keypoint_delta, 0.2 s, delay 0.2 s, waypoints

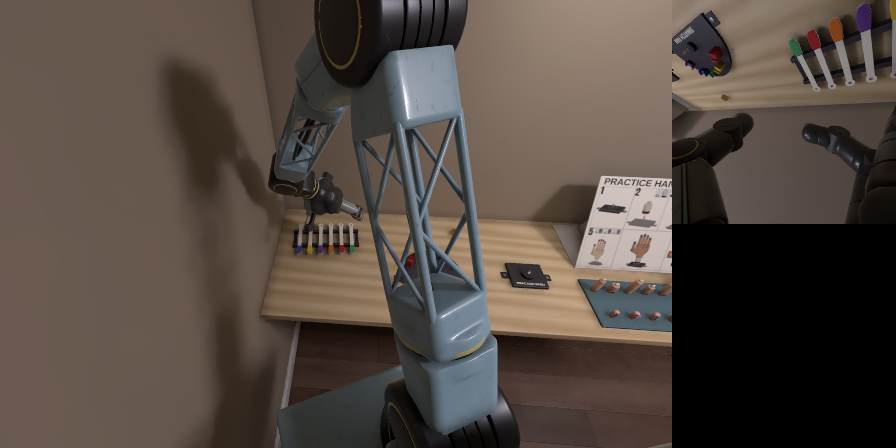R 27 688 676, 50 80 32, -79 28 55, 55, tips 0 -48 174, 30 122 160, 0 30 160, -30 122 160. Camera 868, 0 74 68, 100 0 0

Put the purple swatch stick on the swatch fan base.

R495519527421551478515494488t500517484i500502498m500489500r500503498
